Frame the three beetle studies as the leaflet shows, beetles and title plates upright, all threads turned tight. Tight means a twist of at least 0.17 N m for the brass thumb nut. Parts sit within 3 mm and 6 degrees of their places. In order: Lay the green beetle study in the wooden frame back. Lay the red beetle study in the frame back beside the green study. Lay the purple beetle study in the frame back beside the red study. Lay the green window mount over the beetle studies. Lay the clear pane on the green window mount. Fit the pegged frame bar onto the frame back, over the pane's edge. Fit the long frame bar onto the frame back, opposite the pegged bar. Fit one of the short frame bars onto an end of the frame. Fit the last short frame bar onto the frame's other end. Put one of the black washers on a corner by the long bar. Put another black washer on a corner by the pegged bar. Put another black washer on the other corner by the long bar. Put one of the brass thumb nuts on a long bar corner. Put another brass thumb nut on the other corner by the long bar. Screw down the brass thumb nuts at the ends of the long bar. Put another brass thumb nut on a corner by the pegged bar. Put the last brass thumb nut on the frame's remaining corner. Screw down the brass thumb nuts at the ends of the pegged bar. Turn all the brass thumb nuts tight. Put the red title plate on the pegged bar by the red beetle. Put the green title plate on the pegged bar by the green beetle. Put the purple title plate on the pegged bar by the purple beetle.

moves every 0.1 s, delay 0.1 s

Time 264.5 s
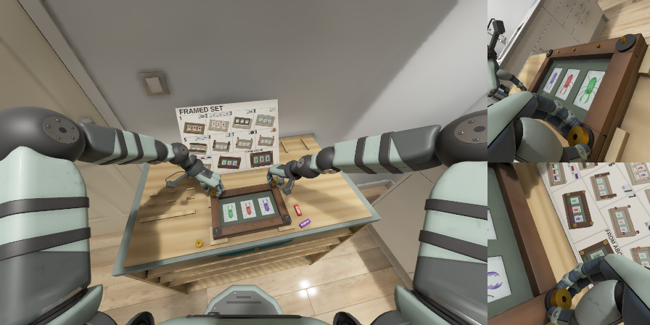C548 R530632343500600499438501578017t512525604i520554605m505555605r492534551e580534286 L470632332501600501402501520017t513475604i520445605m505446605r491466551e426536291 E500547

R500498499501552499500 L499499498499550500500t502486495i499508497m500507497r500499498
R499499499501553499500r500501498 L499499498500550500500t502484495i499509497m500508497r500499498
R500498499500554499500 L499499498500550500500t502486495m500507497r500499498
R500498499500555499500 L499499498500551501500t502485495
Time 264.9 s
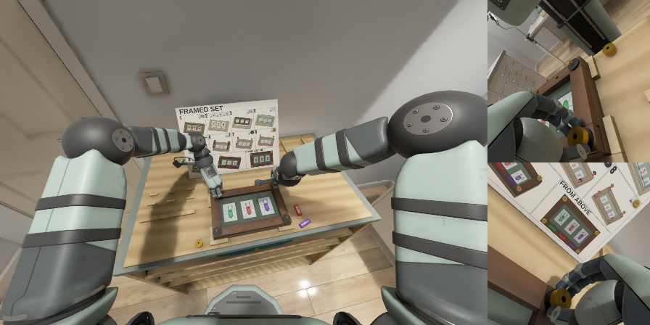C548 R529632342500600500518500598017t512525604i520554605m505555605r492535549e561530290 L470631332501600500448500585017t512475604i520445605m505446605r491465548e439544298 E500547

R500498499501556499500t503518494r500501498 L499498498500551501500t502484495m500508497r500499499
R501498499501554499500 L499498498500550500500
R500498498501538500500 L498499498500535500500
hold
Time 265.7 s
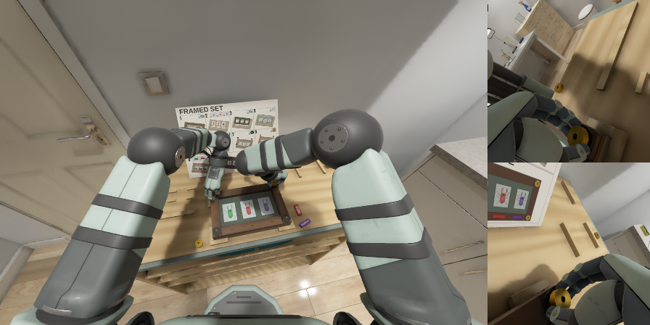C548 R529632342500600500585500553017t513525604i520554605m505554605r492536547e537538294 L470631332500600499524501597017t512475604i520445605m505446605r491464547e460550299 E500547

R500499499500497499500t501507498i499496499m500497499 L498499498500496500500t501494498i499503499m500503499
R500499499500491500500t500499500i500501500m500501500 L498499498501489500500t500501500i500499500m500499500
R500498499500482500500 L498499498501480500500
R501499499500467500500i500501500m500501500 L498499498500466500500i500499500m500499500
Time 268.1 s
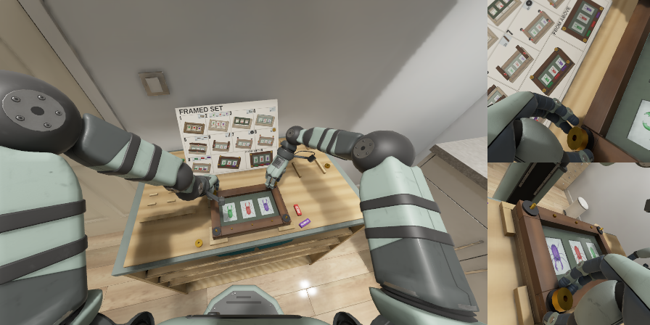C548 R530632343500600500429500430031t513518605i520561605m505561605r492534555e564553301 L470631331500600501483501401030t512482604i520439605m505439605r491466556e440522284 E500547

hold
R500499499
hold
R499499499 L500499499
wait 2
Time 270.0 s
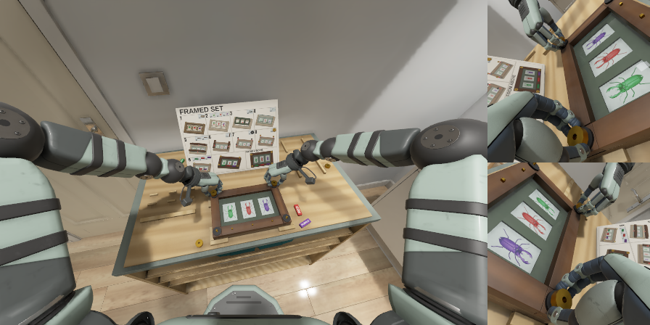C548 R529632343500600500402501521016t512525604i520553605m505555605r492534553e579541291 L470632332500600500410500456017t512475604i520445605m505446605r491466553e422529285 E500547

R500499499500555500500r500500498 L500499498500552500500r500500498
R500499499500555499500r500500498e489488497 L500499498500552500500t501486495i498508497m501508497r500500498
R500499499500554499500 L500499498500551500500t501484495r500500498
R500499499501553499500m500490496r500500498 L499499498499550500500t501486496i498507498r500499498
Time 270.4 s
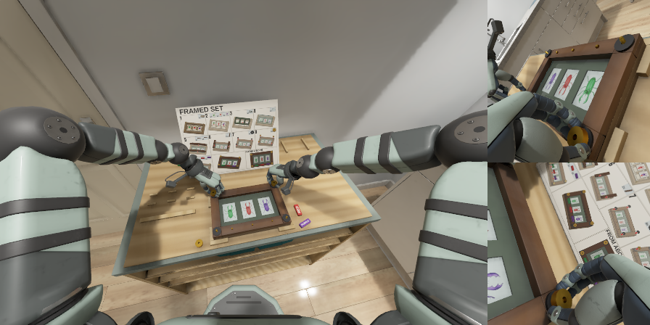C548 R529632342500600499446501584016t512525604i520554605m504555605r492534550e580534287 L470632332500600501404500529017t513475604i520446605m504446605r492466550e427536291 E500547

R500499499501552499500 L499499498499550500500t501488497i499506499m500506498r500499498
R500499499500552499500 L499499498500549500500r500499498
R500499500500554500500r500501499 L499499498500550500500i499507498
R501499499501555500500 L499499498499551500500
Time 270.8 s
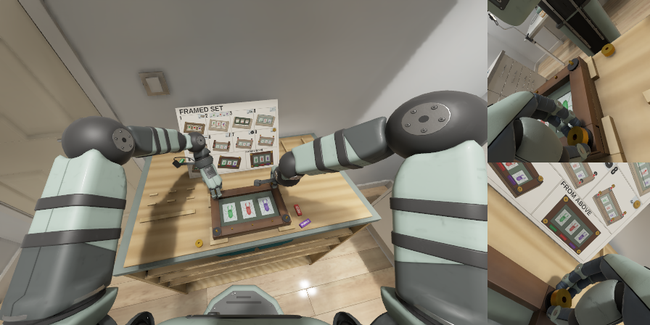C548 R529632342500600499518501598016t513525604i520554605m504555605r492534549e560530290 L470632332501600501448500585017t513475604i520445605m505446605r491465548e440544298 E500547

R501498499501556499500 L499499498499551500500
R501498499500554499500 L500499499500549500500t501487496m501507497r500499499
R500498498500538499500r500501499 L500499499500534500500
L500499498500515501500t501485495i498508498m500508497
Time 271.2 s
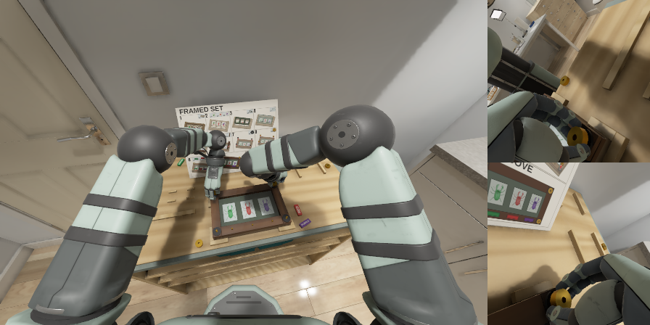C548 R529632343500600500581500558016t513525604i520554605m504554605r492535548e540536293 L470632332501600499517500599017t512475604i520445605m505446605r491464547e456549300 E500547

R501498498500503500500 L499499498t501483494i498509497m500509496
Lt501482494i498510497m500510496
Lt501487496i499508498m500507497
Lt501486496
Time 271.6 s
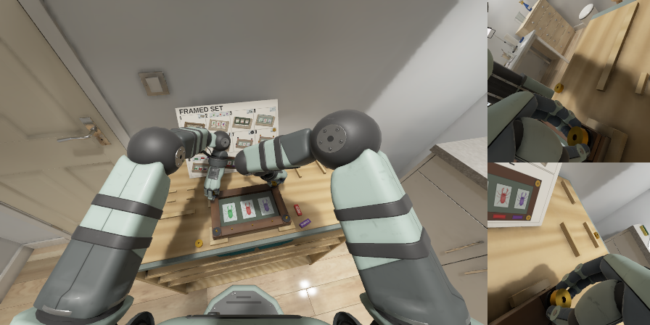C548 R529632342500600500585500552016t513525604i520554605m504554605r492535547e537538294 L470632332500600499524501597017t512475604i520445605m505446605r491464547e460549299 E500547

Rt500511497i499494498m500495498 Lt501492498i499505499m500505499
R500499499500498500500t500502500i500499500m500499500 L499499498500498500500t500498500i500501500m500501500
R500499499500495500500t500499500i500501500m500501500 L499499498500495500500t500501500i500499500m500499500
R500499498500488500500 L499500498500489500500
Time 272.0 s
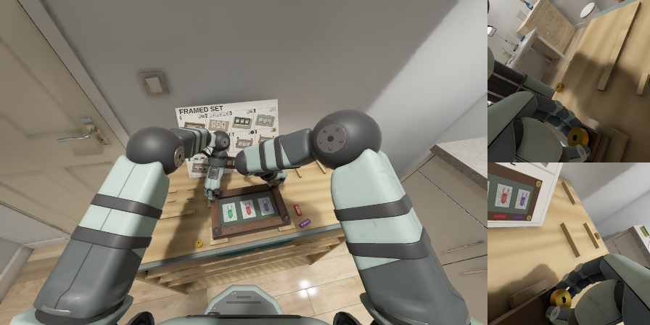C548 R529632343500600500585500553018t513524605i520554606m504555605r492535547e537538294 L470631332500600499522501597018t512476604i520445605m505445606r491464547e460549299 E500547

R500499499500478500500t500500499i500501500m500501500e517492499 L499500498501478500500i499499499m500499499
R501499499500462500500t500499500i500501500m500501500 L499500498501464500500t501500500i499498500m500499500
R501499499500451501500t499496500i500504500m500504500 L499499498500453500500t501503500i500495500m500496500
R501499498500446501500t499494500i500506500m500506500r500499503 L500499498500449500500t502506500m501494500r500501503
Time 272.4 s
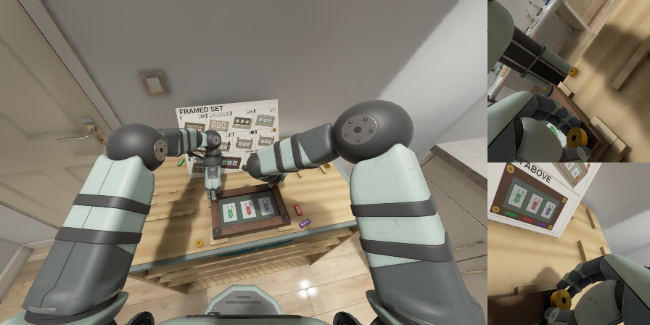C548 R529632343501600499556500583022t514522605i520556606m504556605r492535547e544534293 L470632332500600500482500598022t511478605i520443605m505443605r491464547e452548300 E500547

R500499498500445501500t499495500m501504500r500498505 L501498498500449500500t501505500m501495500r500502505
R501500498500446501500t499497500i500502500r500498505 L501499498500450500500m501498500r500502506
R501500499500447501500r500499505 L501499498501450500500r500501505
R501499499500447501500 L501499498501449500500r500500504
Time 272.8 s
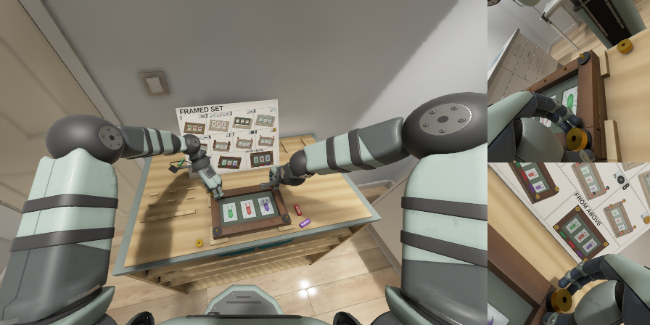C548 R529632342501600499482501598032t513517605i520561606m505561605r492533552e566530289 L470632332500600500420501560031t512482605i520439605m506438605r492466552e436542297 E500547

R501499500500445502500t500501500r500500503 L500499498501449500500r500500503
R501499500500444502500t500501500 L500499499500449500500
R501500500501445501500 L500500500500448500500
R500500500501445501500 L500500500501448500500e489486485
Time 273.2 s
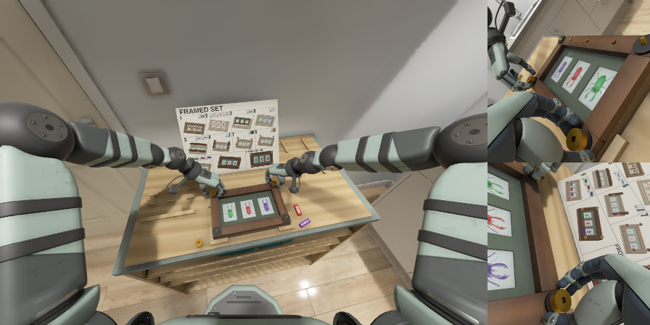C548 R529632343500600500417500556031t513517605i520561606m505561605r492533555e581536287 L470632331500600500401500490031t512483605i520439605m506439605r492466555e425533290 E500547

R500499500500445500500 L500499500501448501500
R501499499500445500500 L500499500501448501500
R500499499500446500500 L501499500501449501500
R500500498500449501500 L501499500501452500500e536488500
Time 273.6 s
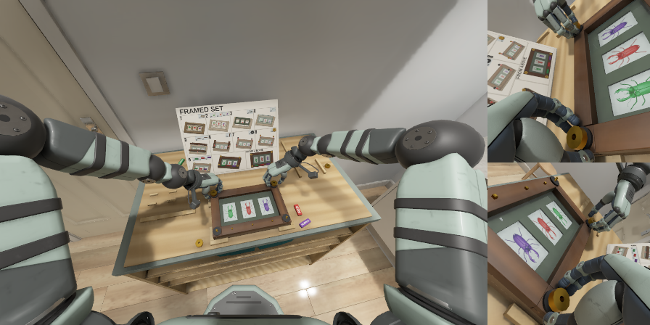C548 R530632343500600501402500480031t513518605i520561606m505561605r492533555e576543294 L470632331500600500435500424031t512483605i520439605m506439605r492466555e425526284 E500547

R500499498499453500500 L501499500501456500500e540492502
R501499498499470500500 L500499500501471500500
R500499498500488500500 L500498500501488500500
R500499498
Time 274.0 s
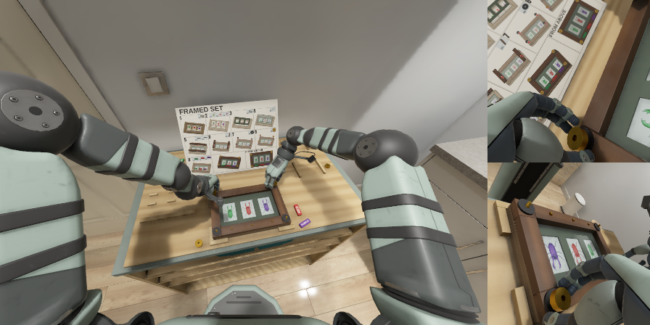C548 R529632343500600500427500432031t513518605i520561606m505561605r492533555e564552300 L470632331500600501480500402031t512483605i520439605m506439605r492466555e439522284 E500547

hold
Rt500502500i500497500m500498500 Lt500498500i500501500m500502500
Rt500505500i500493500m500495500 L500500499t500495500i500505500m500505500
R500499499500501500500t500505500m500495500 L500500499500501500500t500495500m500505500
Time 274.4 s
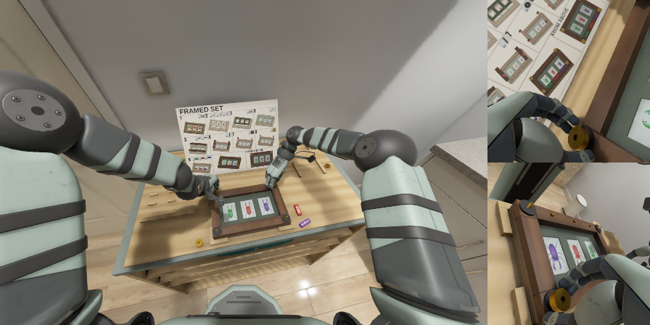C548 R529632343500600500427500432029t513518605i520560606m505560605r492533555e564552301 L470631332500600501481501402030t513482605i520440605m506440605r492466555e440522284 E500547

R500499498500503500500t500505500i500493500m500495500 L500500499500502500500t500495500i500505500m500505500
R499499498500505500500t500505500i500498499m500495500 L499500499500504500500t500496500i500505500m500506500
R500499499500510500500m500495500 L499499498500510500500t500496500i500505500m500501500
R500499499500517500500t501506498i499494498m500497498 L499500498500517500500t500498499i499502499m500502499
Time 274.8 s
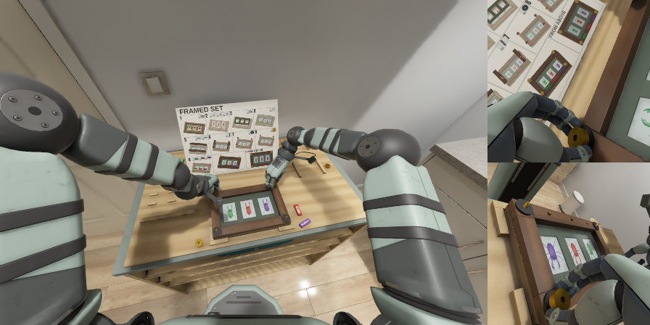C548 R529632343500600500425500434020t513522605i520555606m505555606r492533555e565551300 L470632332500600501478501403021t513477605i520444605m506444606r492466555e439522284 E500547

R500499498500530500500t501513496i499490498m499494497r500500498 L500500498499530500500t501490497i499505498m499505497r500500499
R500499498500543499500t502514496 L499500498499541499500t501484494i498508497m499510496r500500497
R500499499500551499500t502514496i499491498m500493498r500500497e531480481 L499499498499549499500t501482494i498510497m499511496
R499499499500554500500 L499499498500552499500t500485495i499508497m500509496
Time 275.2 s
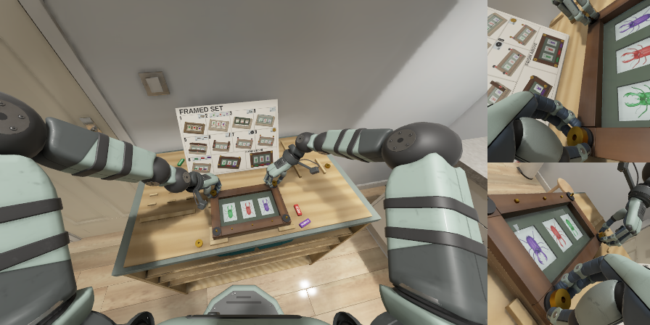C548 R529632343500600500402500480017t512524604i521553606m505555605r492533554e572545296 L470632331500600500435500424017t513475604i520446605m505445605r492466554e426525284 E500547

R500499499501554500500r500500498 L500499498500552500500t500484495i499509497m500510496r500500498
R500499499501554499500t503515495m499493497r500500498 L500499499500552500500r500500498
R500500499500554499500t503517494i498491497r500500498 L499499499500552500500r500500498
R500500499500554499500t504519494i498490497m499491496r500500498 L499499498500552499500r500500498
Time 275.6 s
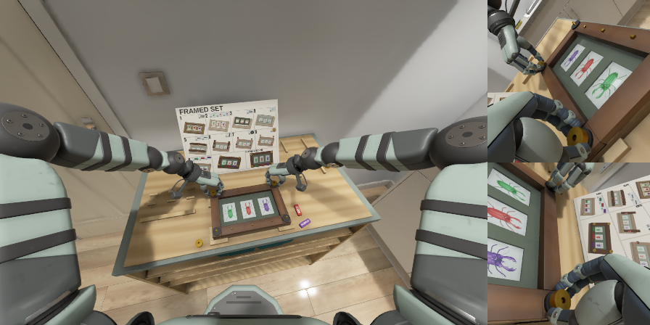C548 R529632343500600500417500555017t512524604i521552606m505554605r492533551e582537288 L470632332500600500401500490017t513475604i520446605m505445605r492466551e422532287 E500547

R500499499500554499500t504520493r500500498e478488502 L499499498500551499500t500485495i498507498r500500498
R500499499501553499500i497489496r500500498 L499499499500550500500t499487496m500508497r500499498
R500499499501552499500r500501498 L500499499500549500500t499490497i499505499m501507498r500499498
R500499499500552499500t504518494 L500499499500549500500
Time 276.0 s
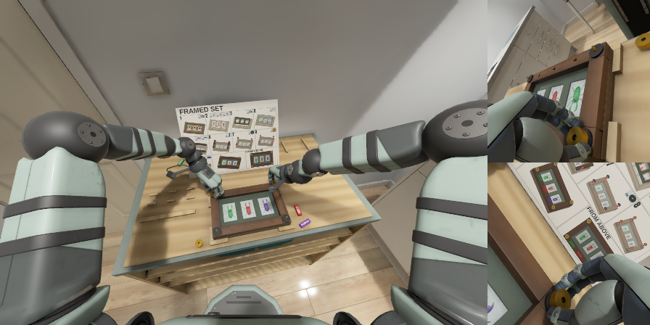C548 R529632343500600500478500598016t512525604i521553606m505554605r492533549e574532288 L470632332500600500419500559017t513475604i520446605m504445605r492466549e432539295 E500547

R500499499500553500500t503514496i498491497m500493497r500501499 L500499499499549500500t499487496i499507498m500508497r500499499
R500499499501554500500r500501499 L500499499499550500500t499490497i499506498m500508497r500499499
R500499499500555499500t503516495i499490497m500492497 L500499499500551500500t499489496
R500499499500555499500t503518494i499489497r500501499 L500499499501551500500t499490497r500499499
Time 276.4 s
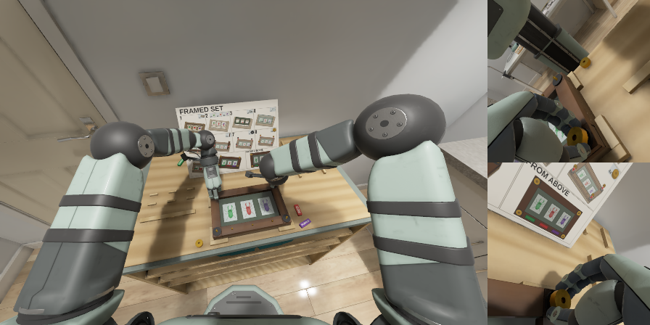C548 R529632343500600500551500586017t513524604i520553606m505554605r492535548e550532292 L470632332501600499479501598017t513475604i520446605m505445605r491464547e446547300 E500547

R500499498500542500500t503520493i498489496m500491496r500501499 L500499499500538500500
R500499498500521500500 L500499499500518501500
Lt499487496i499506498m500509496
L500498498t499489497
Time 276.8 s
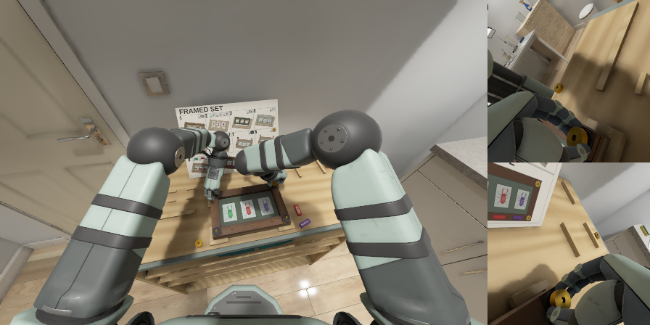C548 R529632343500600500585500552017t513525604i520553606m506554605r492536547e537539294 L470632332500600499524501597017t513475604i520446605m505444605r491464547e460550299 E500547

Rt503518494 Lt499487496
R500499499500499500500t501509498i499495499m499495499 Lt500494498i500503499m500504498
R500499498500498500500t500499500i501500500m500499500 L500499499500498500500t500499500i500499500m499500500
R500499498500493500500i500501500m500501500 L499499498500493500500t500501500m500499500
R500500499500486500500t500499500 L499499498500486500500i500499500
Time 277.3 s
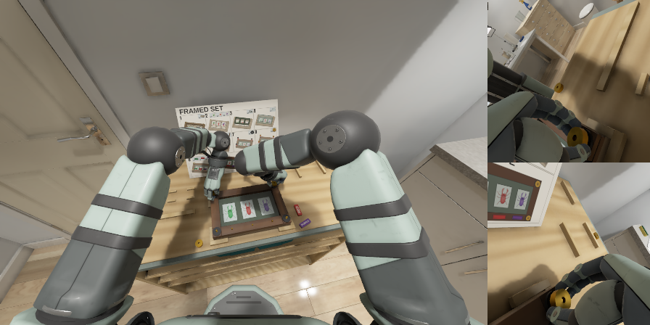C548 R529632343500600500585500553018t512524604i520554606m505555606r492536547e537539294 L470632332500600500522500597019t513476604i520445605m506444605r491463547e460550299 E500547

R500500499500473501500i499500500m500501500 L500499498500474500500t500501500i500499500m500499500
R501499499500458501500t500499500i500501500m500502500e535484496 L500500498500460500500t500501500i500498500m500499500
R501499499500448501500t500495500i500506500m500505500r500500501 L500499498500451500500t500504500i500495500m500496500
R500499498500446501500t500494500i500508499m500506500r500499504 L500499497501449500500t501504500i500496500
